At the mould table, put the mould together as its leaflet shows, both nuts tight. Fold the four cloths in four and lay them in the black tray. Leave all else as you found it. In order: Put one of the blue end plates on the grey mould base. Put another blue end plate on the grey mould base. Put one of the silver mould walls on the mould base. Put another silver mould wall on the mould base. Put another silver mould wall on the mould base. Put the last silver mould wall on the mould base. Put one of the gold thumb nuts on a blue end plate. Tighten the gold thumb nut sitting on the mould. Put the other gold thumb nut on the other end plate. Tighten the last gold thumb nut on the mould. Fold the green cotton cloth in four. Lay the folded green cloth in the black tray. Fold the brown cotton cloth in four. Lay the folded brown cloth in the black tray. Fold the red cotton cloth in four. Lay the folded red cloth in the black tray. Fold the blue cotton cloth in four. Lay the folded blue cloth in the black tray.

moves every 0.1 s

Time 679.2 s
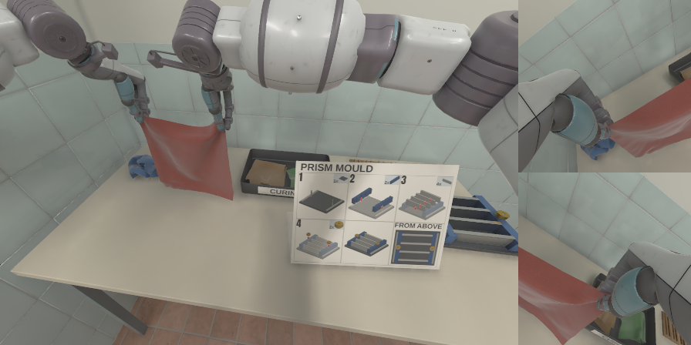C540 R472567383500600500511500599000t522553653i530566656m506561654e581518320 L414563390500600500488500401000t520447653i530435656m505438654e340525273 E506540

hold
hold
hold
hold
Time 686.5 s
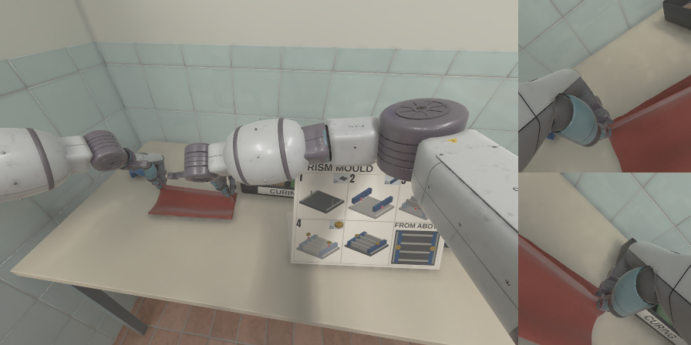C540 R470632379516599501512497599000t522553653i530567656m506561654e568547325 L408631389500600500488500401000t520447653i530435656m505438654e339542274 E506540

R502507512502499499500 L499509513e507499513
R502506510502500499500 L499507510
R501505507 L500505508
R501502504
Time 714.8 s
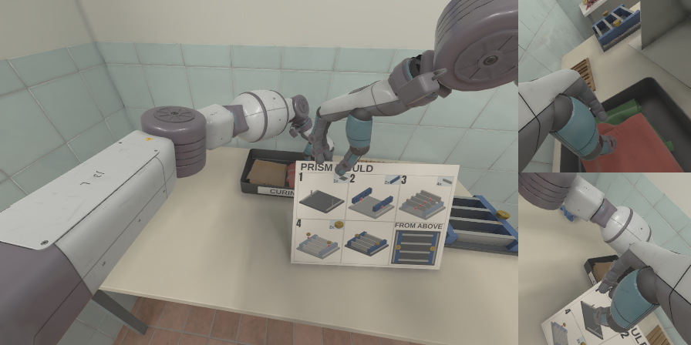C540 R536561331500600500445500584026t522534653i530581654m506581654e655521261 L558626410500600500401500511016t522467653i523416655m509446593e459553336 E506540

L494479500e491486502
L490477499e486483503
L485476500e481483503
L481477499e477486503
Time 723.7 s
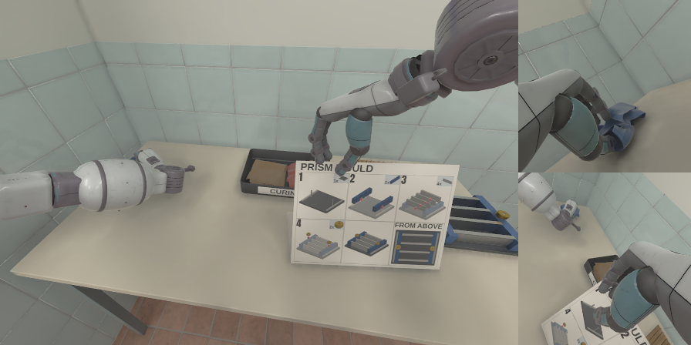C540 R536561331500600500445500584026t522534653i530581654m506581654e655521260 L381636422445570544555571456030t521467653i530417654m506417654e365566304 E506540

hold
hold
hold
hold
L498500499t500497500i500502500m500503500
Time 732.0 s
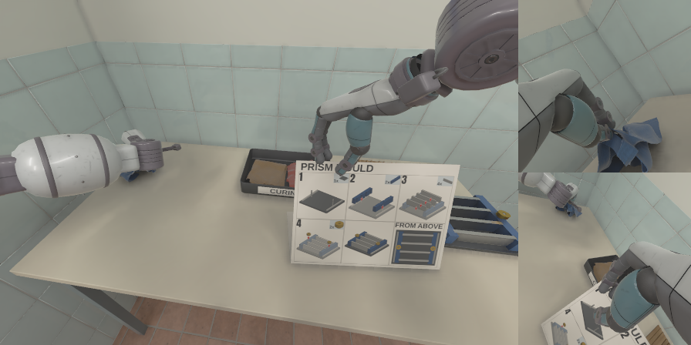C540 R536561331500600500445500584026t522534653i530581654m506581654e655520260 L383613415459582540558557442000t520451654i533439655m506439655e351552292 E506540

L514464491494506494500e488480486
L514461490493507494500e488480485
L514461490492507493500e490483487
L514461490492507493500e491484488
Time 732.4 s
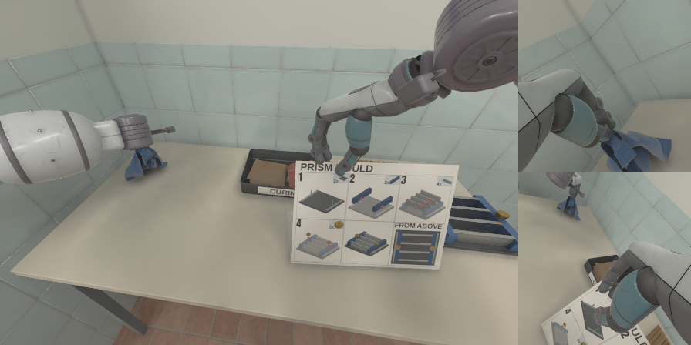C540 R536561331500600500445500584026t522534653i530581654m506581654e655520260 L389598411470589535556546432000t520451654i533439655m506439655e347545286 E506540

L515461490493507493500e493485490
L517461488493507494500e493485489
L518462487493506495500e495486492
L519464486494505496500e498487496
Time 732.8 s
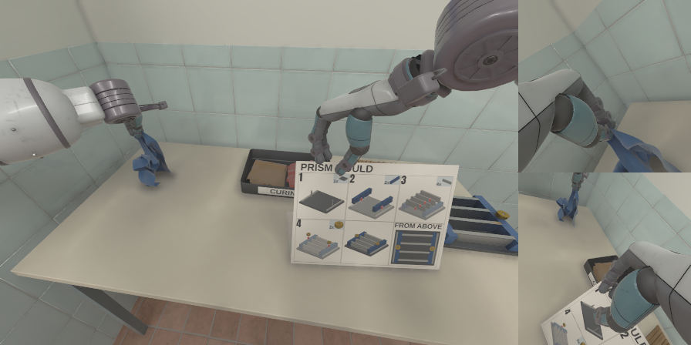C540 R536561331500600500445500584026t522534653i530581654m506581654e655520261 L396583406479593529552536423000t520451654i533439655m506439655e344539283 E506540

L520468486494504496500e499488498
L522466486494504496500
L522466486494505496500
L522467485493505496500
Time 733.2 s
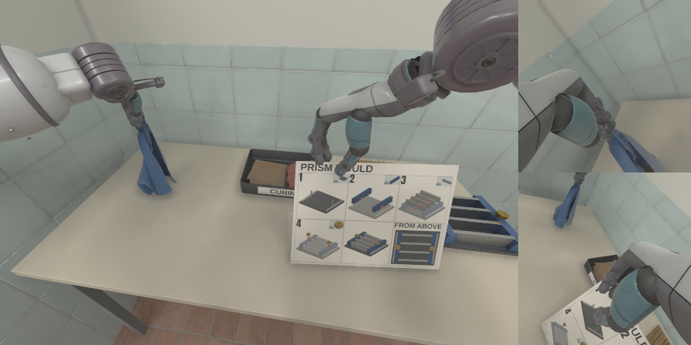C540 R536562331500600500445500584026t522534653i530581654m506581654e655521260 L405570400486596523549527417000t520451654i533439655m506438655e344535282 E506540

L522466485494505496500
L522467484494504497500
L523467484494504497500e505485506
L524468485493505497500e505482506
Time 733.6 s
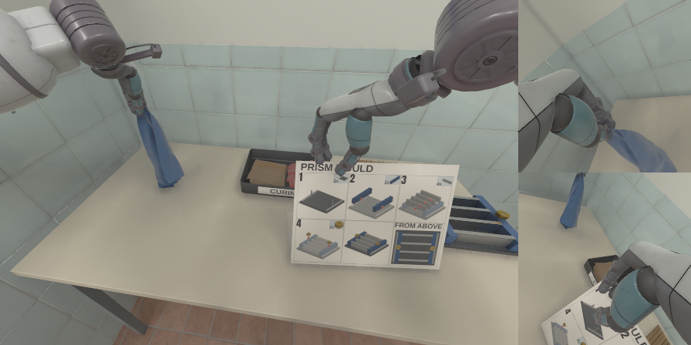C540 R536561331500600500445500584026t522534653i530581654m506581654e655520260 L414557393492598516545518412000t520450654i533439655m506438655e345530283 E506540

L525469484494505497500
L525469484494505497500
L526472482494505497500
L527473483494505497500
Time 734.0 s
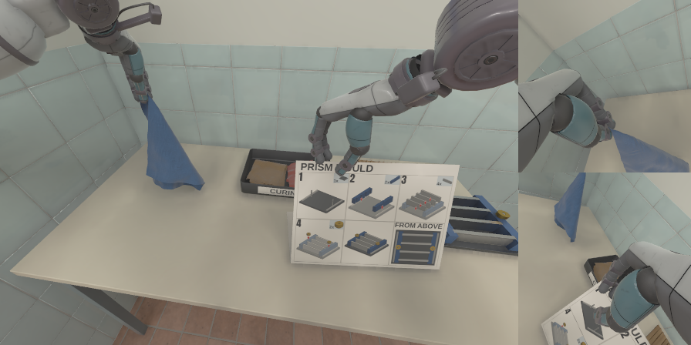C540 R536561331500600500445500584026t522534653i530581654m506581654e655520260 L424545385496600509539510408000t520450654i533439655m506438655e348524286 E506540

L526475484494504498500
L524478485494504498500
L521481487495504498500
L518483489496503498500e507489506
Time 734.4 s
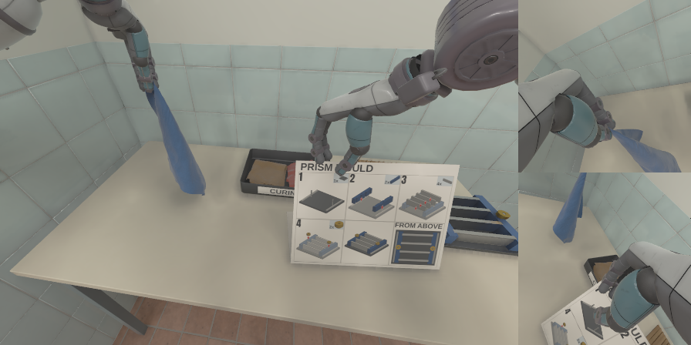C540 R536561331500600500445500584026t522534653i530581654m506581654e655520260 L434537379499600503533503406000t519450654i533439655m506438655e352520290 E506540

L514487491497503499500e506488504
L510490493e504493503
L506495496499501500500e503498503
Le501499501
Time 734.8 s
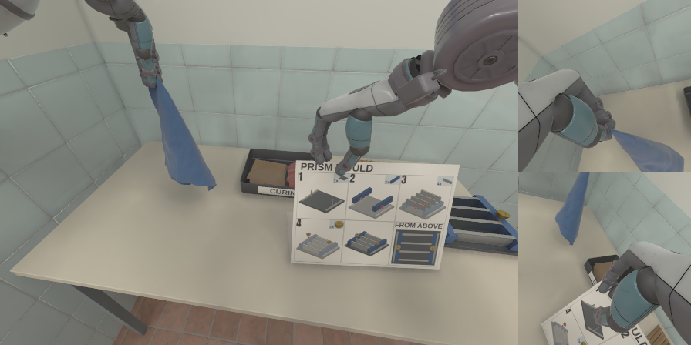C540 R536561331500600500445500584026t522534653i530581654m506581654e655520261 L437533377499600500531501405000t519450654i533439655m506438656e354517292 E506540

hold
hold
hold
hold
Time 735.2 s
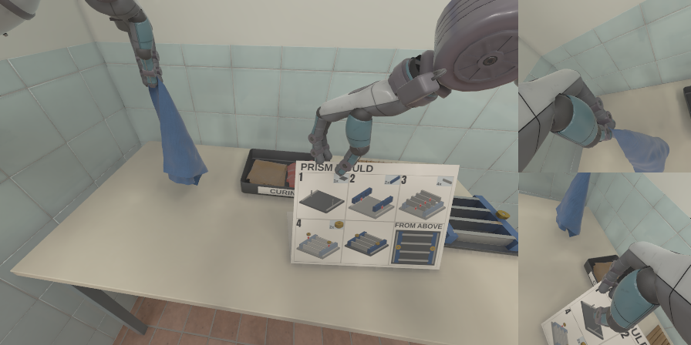C540 R536561331500600500445500584026t522534653i530581654m506581654e655521260 L437534377500600500531500405000t519450654i533439655m506438656e354516292 E506540

hold
hold
hold
hold
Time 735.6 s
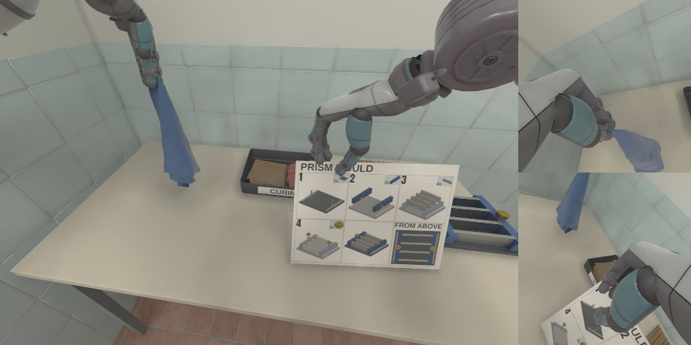C540 R536561331500600500445500584026t522534653i530581654m506581654e655521260 L437533377500600500531500405000t519450654i533439655m506438656e354516291 E506540

hold
hold
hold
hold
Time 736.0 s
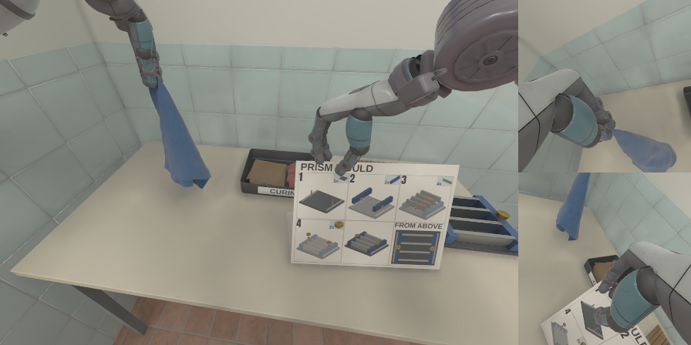C540 R536561331500600500445500584026t522534653i530581654m506581654e655521260 L437533377500600500531500405000t519450654i533439655m506438656e354516291 E506540

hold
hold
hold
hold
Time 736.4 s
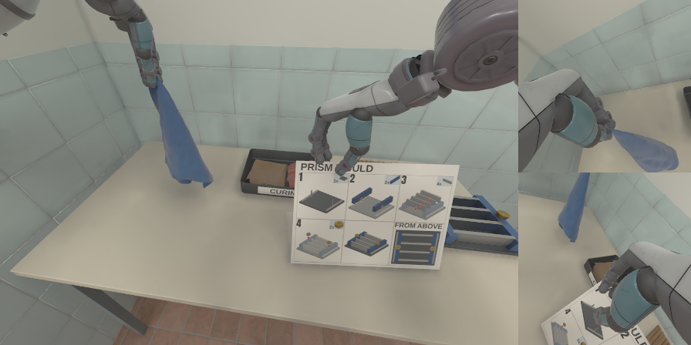C540 R536561331500600500445500584026t522534653i530581654m506581654e655521260 L437533377500600500531500405000t519450654i533439655m506438656e354516291 E506540

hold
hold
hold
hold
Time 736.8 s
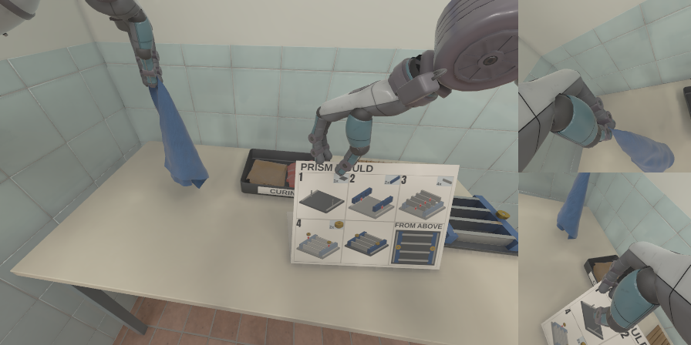C540 R536561331500600500445500584026t522534653i530581654m506581654e655521260 L437533377500600500531500405000t519450654i533439655m506438656e354516291 E506540

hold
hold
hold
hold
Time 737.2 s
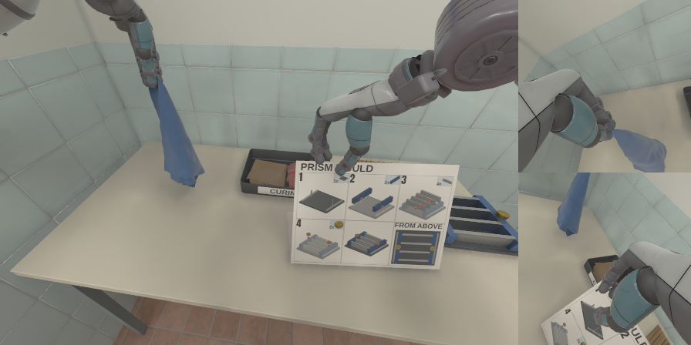C540 R536561331500600500445500584026t522534653i530581654m506581654e655521260 L437533377500600500531500405000t519450654i533439655m506438656e354516291 E506540

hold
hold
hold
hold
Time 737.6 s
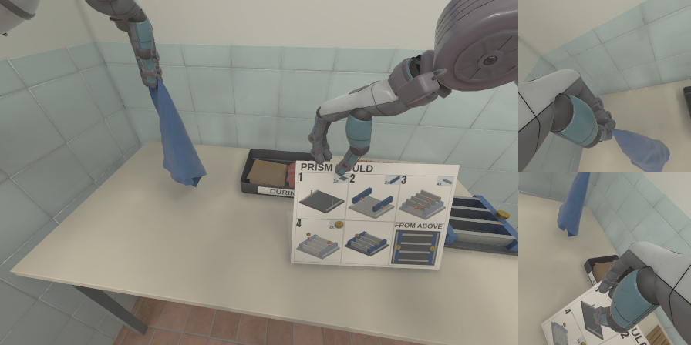C540 R536561331500600500445500584026t522534653i530581654m506581654e655521260 L437533377500600500531500405000t519450654i533439655m506438656e354516292 E506540

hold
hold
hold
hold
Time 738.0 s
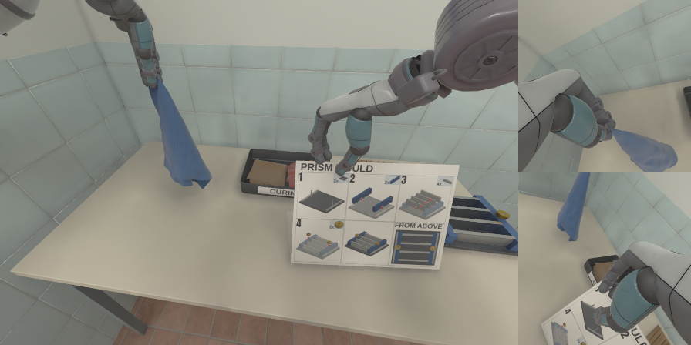C540 R536561331500600500445500584026t522534653i530581654m506581654e655521260 L437533377500600500531500405000t519450654i533439655m506438656e354516292 E506540

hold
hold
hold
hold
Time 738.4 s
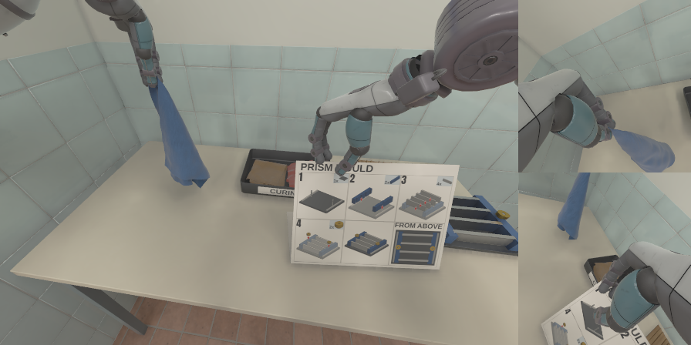C540 R536561331500600500445500584026t522534653i530581654m506581654e655521260 L437533377500600500531500405000t519450654i533439655m506438656e354516291 E506540

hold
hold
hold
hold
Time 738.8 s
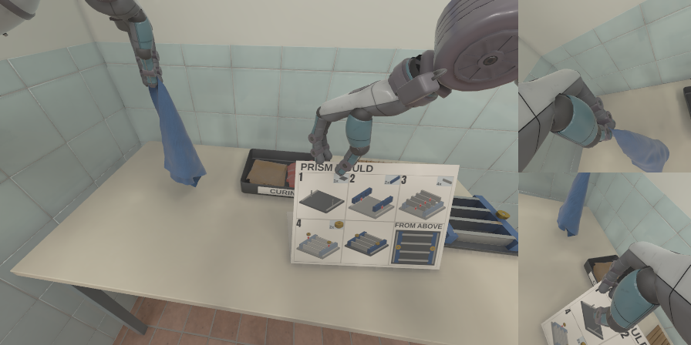C540 R536561331500600500445500584026t522534653i530581654m506581654e655521260 L437533377500600500531500405000t519450654i533439655m506438656e354516291 E506540

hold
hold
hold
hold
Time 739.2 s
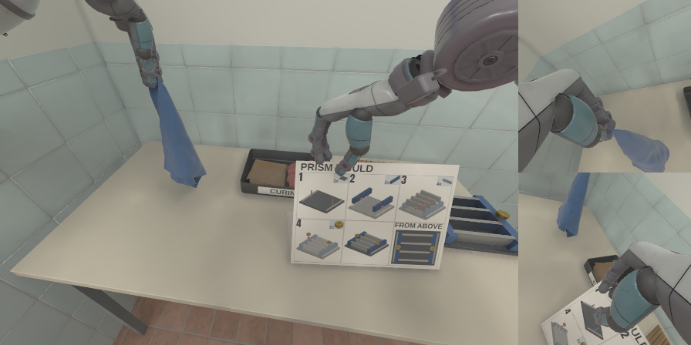C540 R536561331500600500445500584026t522534653i530581654m506581654e655521260 L437533377500600500531500405000t519450654i533439655m506438656e354516291 E506540

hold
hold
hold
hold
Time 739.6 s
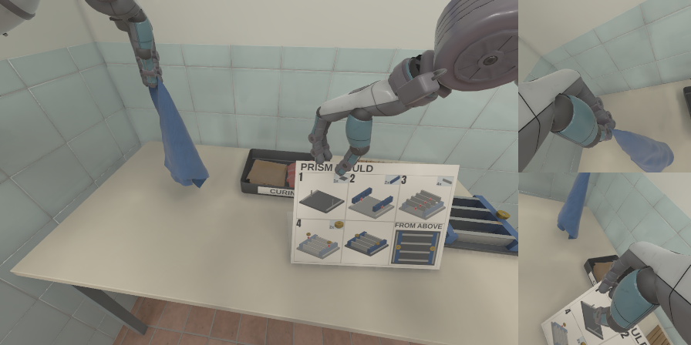C540 R536561331500600500445500584026t522534653i530581654m506581654e655521260 L437533377500600500531500405000t519450654i533439655m506438656e354516291 E506540

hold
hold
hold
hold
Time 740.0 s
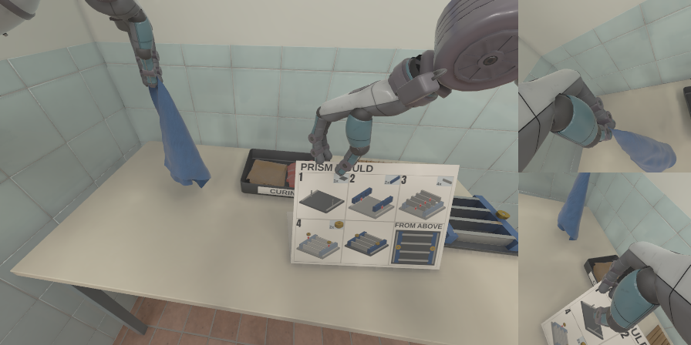C540 R536561331500600500445500584026t522534653i530581654m506581654e655521260 L437533377500600500531500405000t519450654i533439655m506438656e354516291 E506540

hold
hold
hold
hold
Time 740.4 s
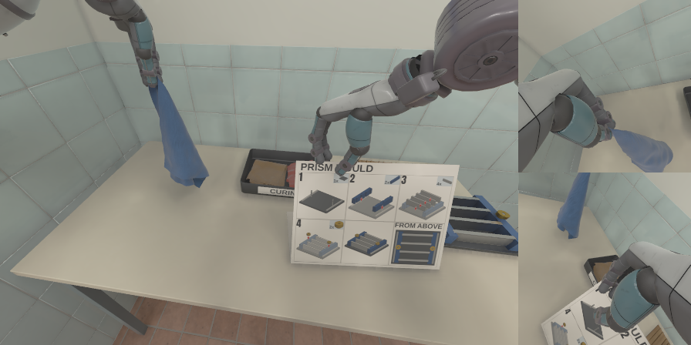C540 R536561331500600500445500584026t522534653i530581654m506581654e655521260 L437533377500600500531500405000t519450654i533439655m506438656e354516292 E506540

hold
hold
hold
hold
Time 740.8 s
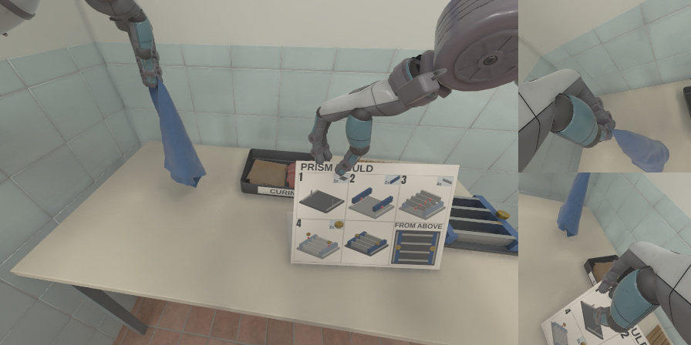C540 R536561331500600500445500584026t522534653i530581654m506581654e655521260 L437533377500600500531500405000t519450654i533439655m506438656e354516291 E506540

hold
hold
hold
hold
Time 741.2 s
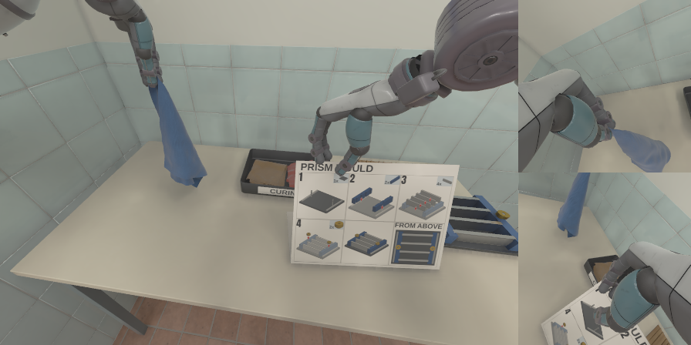C540 R536561331500600500445500584026t522534653i530581654m506581654e655521260 L437533377500600500531500405000t519450654i533439655m506438656e354516291 E506540

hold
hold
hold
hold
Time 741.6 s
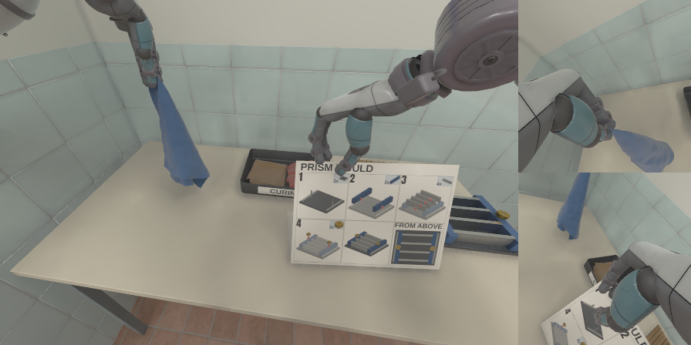C540 R536561331500600500445500584026t522534653i530581654m506581654e655521260 L437533377500600500531500405000t519450654i533439655m506438656e354516292 E506540

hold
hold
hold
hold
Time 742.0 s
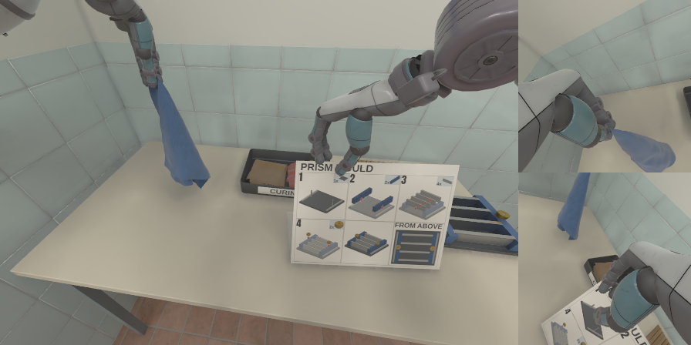C540 R536561331500600500445500584026t522534653i530581654m506581654e655521260 L437533377500600500531500405000t519450654i533439655m506438656e354516291 E506540

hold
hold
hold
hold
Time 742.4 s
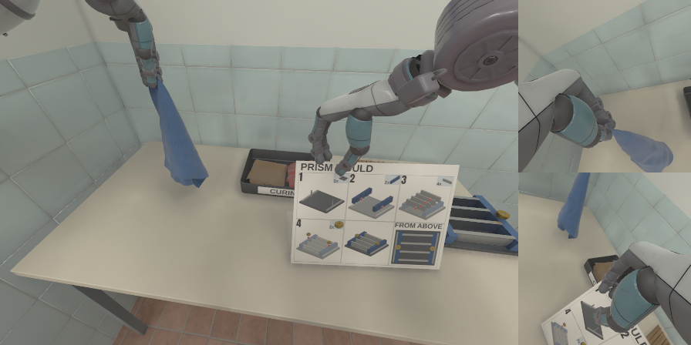C540 R536561331500600500445500584026t522534653i530581654m506581654e655521260 L437533377500600500531500405000t519450654i533439655m506438656e354516291 E506540

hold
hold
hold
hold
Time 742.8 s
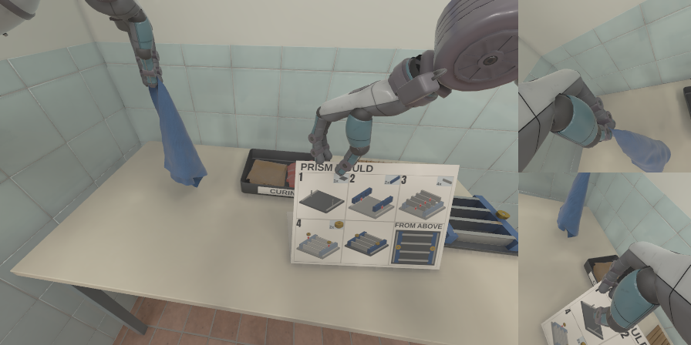C540 R536561331500600500445500584026t522534653i530581654m506581654e655521260 L437533377500600500531500405000t519450654i533439655m506438656e354516291 E506540

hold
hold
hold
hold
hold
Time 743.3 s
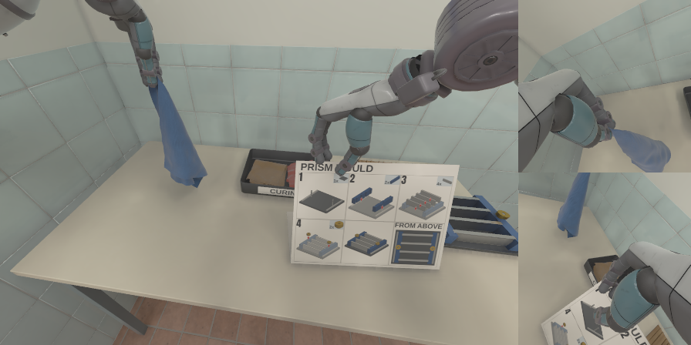C540 R536561331500600500445500584026t522534653i530581654m506581654e655521260 L437533377500600500531500405000t519450654i533439655m506438656e354516291 E506540

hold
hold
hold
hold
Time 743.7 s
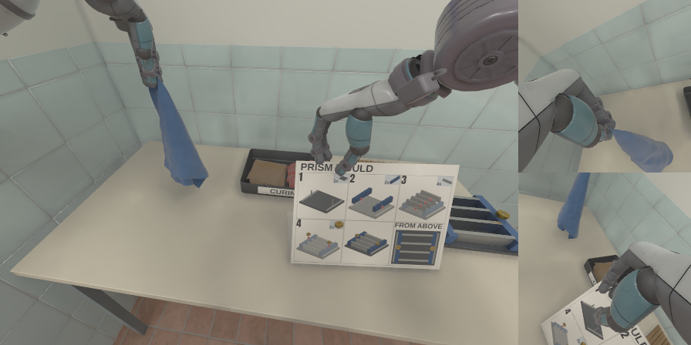C540 R536561331500600500445500584026t522534653i530581654m506581654e655521260 L437533377500600500531500405000t519450654i533439655m506438656e354516291 E506540

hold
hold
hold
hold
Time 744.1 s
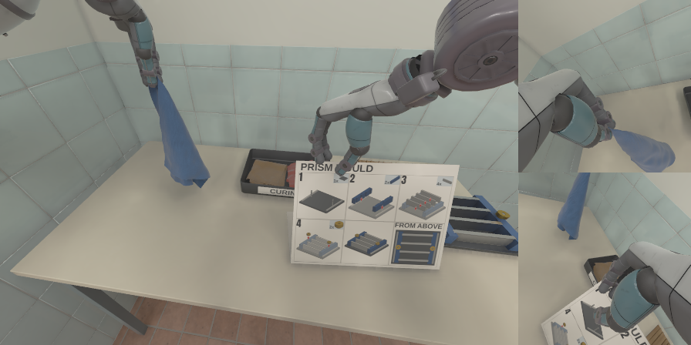C540 R536561331500600500445500584026t522534653i530581654m506581654e655521260 L437533377500600500531500405000t519450654i533439655m506438656e354516292 E506540

R497501502500503502500t500499500i500501500m500501500 L500500500500503500500
R493502504499506504500t500497500i500503500m500503500 L500500500500506500500
R489504506499508506500 L499500500500509500500
R487505507499510507500 L499500499501511500500
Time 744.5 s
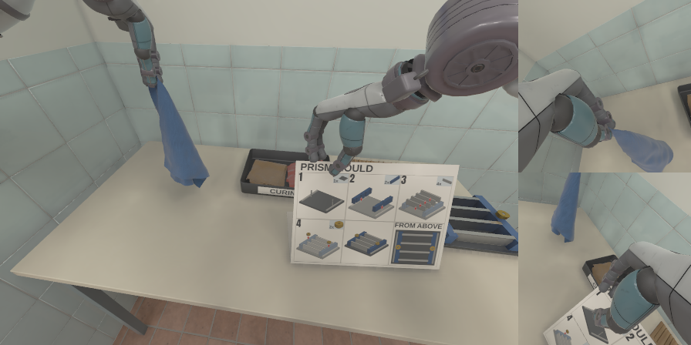C540 R533562333494600499453498588031t521532653i530584654m506584654e655521262 L437533377499600500523501403000t519450654i533439655m506438656e353517291 E506540

R486506508499512508500 L499501499501513500500
R485506508499513509500 L499500499501514500500
R484505508499514510500 L499500499501515500500
R484505508499514510500e494502511 L499500499501515500500
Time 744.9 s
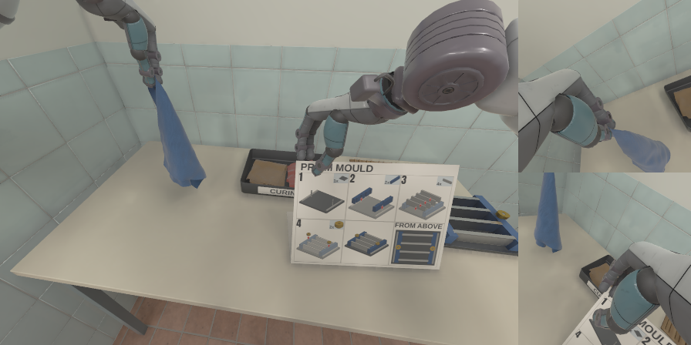C540 R526564336481598500470495595032t521531653i530584654m506584654e653523266 L437534376499600502503502400000t519450654i533439654m506438655e350520287 E506540

R484506508498513509500e494500512 L499501499501514499500
R484507508498513509500 L499501499501514499500
R483506508499514509500 L499500499502515500500e492505490
R484506507499514509500 L499501499501515500500
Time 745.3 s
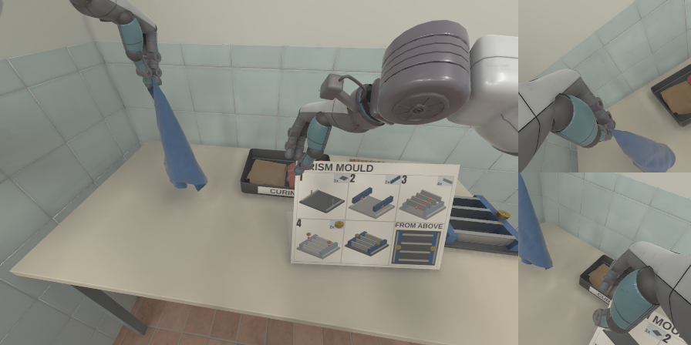C540 R519567340469595502489494599032t521531653i530584654m506584654e650524271 L437534376499600504483504402000t519450654i533439654m506438655e347523284 E506540

R484506507499514509500 L500500499501515500500
R484508508499513510500 L499502499501514500500
R484506509499513510500 L499500500501514499500
R484506508499514509500 L499500500501514499500
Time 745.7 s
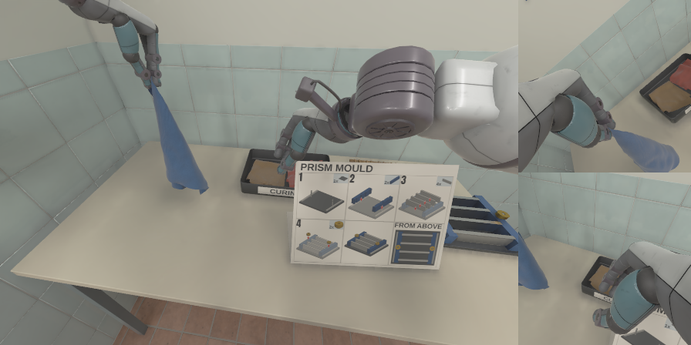C540 R512569343457590507508496600032t521531653i530584654m506584654e646527278 L437534376500600506464505407000t519450654i532440654m506438655e345525282 E506540

R484506507499514509500 L499501499501515500500
R483507507499513509500 L499501499501515500500
R485507508500510508500 L499501499501515500500e498502496
R485507508501506508500e491510512 L500500499501515501500
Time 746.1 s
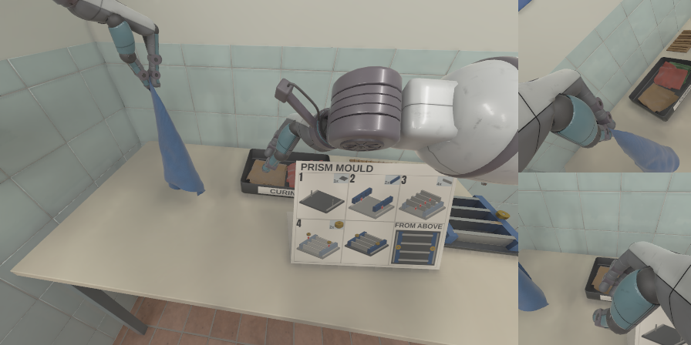C540 R506571346448584514525499597032t521531653i530584654m506584654e641531285 L436534375500600507445506417000t519450654i532440654m506438656e344526280 E506540

R487507509502504507500 L499501499501516501500
R487505509502502507500 L500500499501516501500
R487507509502502507500 L499502499501516501500
R487507509502502507500 L499501499501517501500
